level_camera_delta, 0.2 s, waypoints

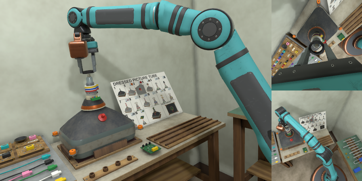R -224 72 925, 0 100 0, 100 0 2, 49. Camera 433, -2 20 98, 99 10 0

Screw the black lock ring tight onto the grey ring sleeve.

R500543499500500500491
